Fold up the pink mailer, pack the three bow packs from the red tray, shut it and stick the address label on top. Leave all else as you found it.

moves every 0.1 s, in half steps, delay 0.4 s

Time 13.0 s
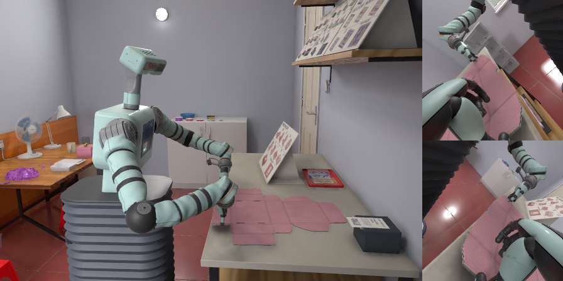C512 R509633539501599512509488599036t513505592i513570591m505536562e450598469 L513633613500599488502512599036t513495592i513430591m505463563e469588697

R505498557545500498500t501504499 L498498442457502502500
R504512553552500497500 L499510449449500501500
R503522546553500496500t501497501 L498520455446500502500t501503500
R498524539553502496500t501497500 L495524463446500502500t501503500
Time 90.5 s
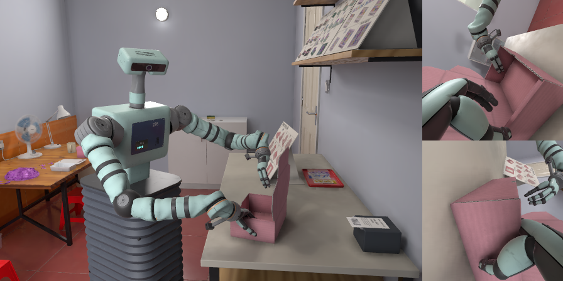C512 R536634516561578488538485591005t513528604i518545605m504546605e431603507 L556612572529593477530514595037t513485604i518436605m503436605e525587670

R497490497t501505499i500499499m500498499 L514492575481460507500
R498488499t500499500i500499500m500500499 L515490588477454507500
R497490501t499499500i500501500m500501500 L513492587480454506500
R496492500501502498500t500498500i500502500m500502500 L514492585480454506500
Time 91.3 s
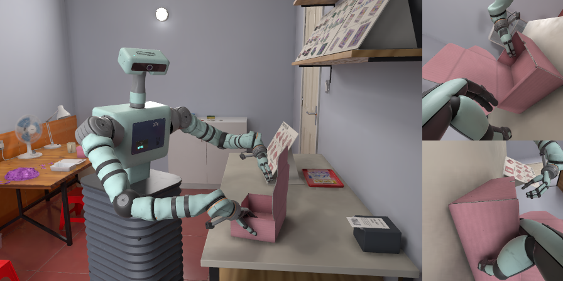C512 R536633515562578488537485591008t513526605i518546605m504548605e430602506 L560611590532591474497529596037t513485604i518436605m503436605e514589687

R456412480501504516500t500483500i500519500m500517500 L515492586481452507500e428540513
R440418472499508511500t500487500i500515500m500515500 L510492584481454507500e430542503
R426428468497510507500t500493500 L503492585483452508500
R412452466495508502500 L492496584486452511500
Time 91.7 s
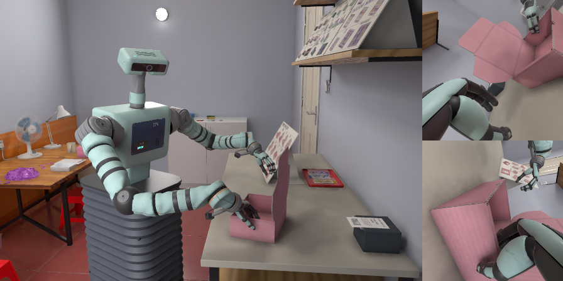C512 R535625515553584491538486591019t513522605i518552605m504553605e433597502 L564609608537588472463542583037t513485604i518436605m503436605e498594699

R399472465494506499500e412502462 L485496586485452513500
R395480465494508499500e402502468 L479496585486452516500
R393482464492508498500e396494472 L474496585488452517500
R391484463492506498500e394486478 L474498585488452517500
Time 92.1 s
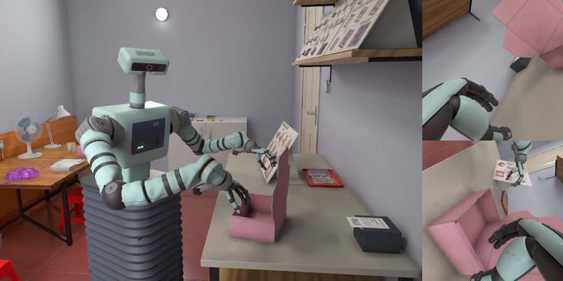C512 R523608510545588487545490589054t513506605i518572605m504572605e425589491 L567608627541587473435549558037t513485604i518436605m503436605e482602701

R393484464491508500500e392482486 L473498587487452518500
R393484464491508500500 L473498587487452518500
R400486468494506499500 L474498585488452517500
R439492483496504500500 L474498585488452517500
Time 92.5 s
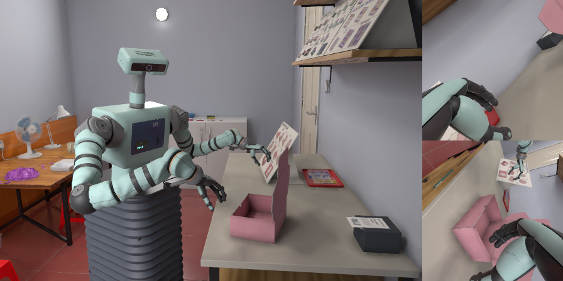C512 R500602502545587479550495586056t513505605i518573605m504574605e403589483 L563608646540589478414545526037t513485604i518436605m503436605e469607701

R480496495 L477496580488456517500
L486500551492472512500
R500498500 L496500518
hold
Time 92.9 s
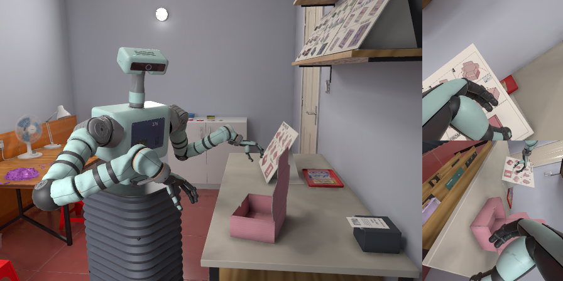C512 R478599494545584471555499584056t513505605i518573605m504574605e379584481 L557608665535592482406533489037t513485604i518436605m503436605e460608700

L497496501
hold
hold
hold
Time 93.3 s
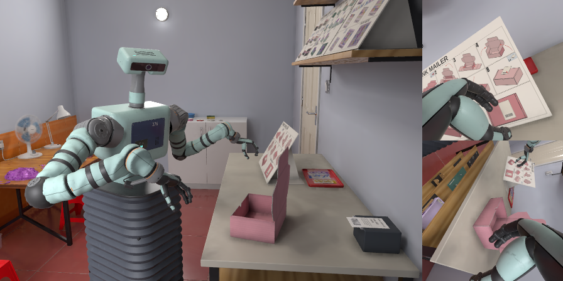C512 R475599494545584470555500583056t513505605i518573605m504574605e376583482 L554608676531594483409524468037t513485604i518436605m503436605e458607701

L499498502
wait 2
L497496501 B500500499
B499502493
B498504482
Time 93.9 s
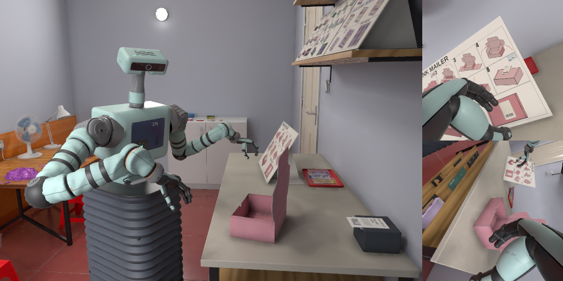C512 R475599494545584470555500583056t513505605i518573605m504574605e376583482 L554608676531594483409524468037t513485604i518436605m503436605e458607701

B497507470
B496510458
B495512448
B494514440
B493516433
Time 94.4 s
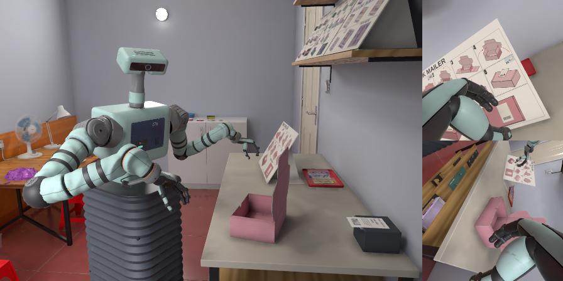C512 R472599493544584469558500582056t513505605i518573605m504574605e373583483 L556608673530594482408524470037t513485604i518436605m503436605e460607701

B493517428
B493518426
B493518426
B493517428
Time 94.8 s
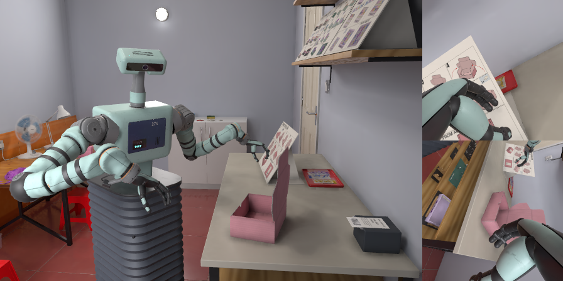C512 R455599491539584463570500572056t513505605i518573605m504574605e356583497 L566608656527594478404524485037t513485604i518436605m503436605e476607698

B493516433
B494514439
B495512448
B496510459
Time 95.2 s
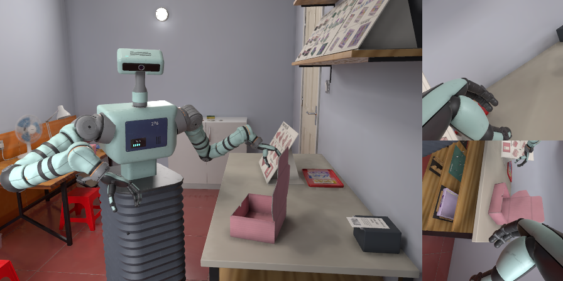C512 R430599492529584455584500554056t513505605i518573605m504574605e335583521 L576608629522594472403524507037t513485604i518436605m503436605e497607689

B497507470
B498504482
hold
hold
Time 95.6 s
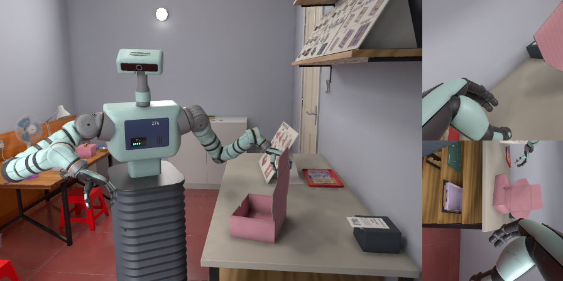C512 R410599498520584450593500538056t513505605i518573605m504574605e322583544 L579608605516594469406524525037t513485604i518436605m503436605e513607679

L530506507497480507500i500501500 B500500500
L561516515495458515500
L571518517496452518500t501492499i500505499m500502500
L572518520494450517500t500498500i500502500
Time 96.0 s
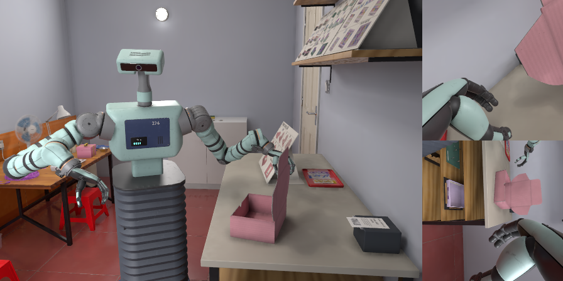C512 R404599501517584449595500532056t513505605i518573605m504574605e319583552 L579608597514594468408524531037t513485604i518436605m503436605e518607675

L569518532495450515500t500496500i500502500m500501500
L565516545497448512500t501487497i500509498m500505499
L563514555497448507500t500501500i500500501m500501500
L563514560497448505500t500492499i500505500m500503500
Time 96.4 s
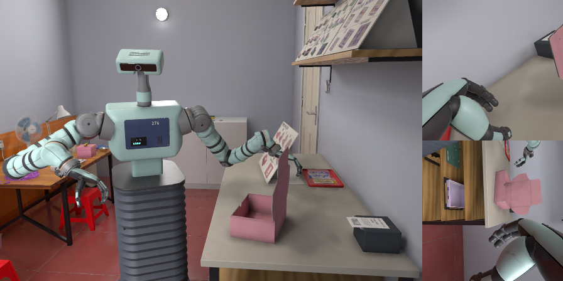C512 R404599501517584449595500532056t513505605i518573605m504574605e318583552 L589611599513594468401515507034t513484604i518438605m503436605e522609668

L562516561497446505500t499506502i500496501m500500501
L559516562497446505500i500498500
L556518561495448506500e527490470
L552518559493448506500e529486471
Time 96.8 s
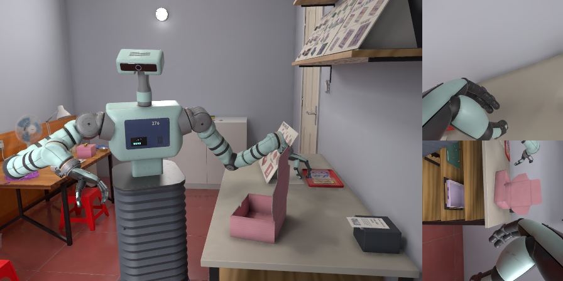C512 R404599501517584449595500532056t513505605i518573605m504574605e318583552 L606616609516594470407504464023t513477603i518443605m503440604e528611656

L550518558491448505500t500501500e530484468
L549518556491448505500e535480468
L549520556491448505500e538472469
L549520556492448503500e542464471
